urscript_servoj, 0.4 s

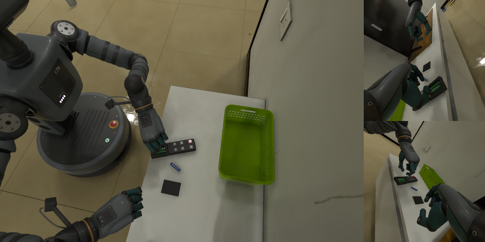R joints 41 82 -30 94 125 -60 -49, 450 -300 91, 22 26 -94, 60 72 34, 10, tips 18 29 106, 18 65 108, 6 43 74, -10 40 66, -21 39 60. L joints 59 11 -51 102 47 -75 -3, 466 -103 56, 31 -10 -95, -35 91 -21, 6, tips 21 -33 107, 17 -65 110, 6 -43 75, -10 -40 66, -21 -39 59. Torso joints 185. Camera 614 -332 714, -11 45 -88, 98 20 -2
servoj([0.7167, 1.4324, -0.5227, 1.6461, 2.1745, -1.0452, -0.8586]) # right
rq_move(228) # right
set_thumb([0.018, 0.029, 0.106]) # right
set_index([0.018, 0.065, 0.108]) # right
set_middle([0.006, 0.043, 0.074]) # right
set_ring([-0.010, 0.040, 0.066]) # right
set_little([-0.021, 0.039, 0.060]) # right
servoj([1.0339, 0.1860, -0.8950, 1.7842, 0.8216, -1.3047, -0.0500]) # left
rq_move(239) # left
set_thumb([0.021, -0.033, 0.107]) # left
set_index([0.017, -0.065, 0.110]) # left
set_middle([0.006, -0.043, 0.075]) # left
set_ring([-0.010, -0.040, 0.066]) # left
set_little([-0.021, -0.039, 0.059]) # left
set_torso([0.185])

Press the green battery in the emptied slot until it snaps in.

rq_move(227) # right
rq_move(176) # left
set_thumb([0.058, -0.102, 0.075]) # left
set_index([0.024, -0.142, 0.099]) # left
set_middle([0.004, -0.149, 0.107]) # left
set_ring([-0.017, -0.139, 0.104]) # left
set_little([-0.041, -0.114, 0.093]) # left
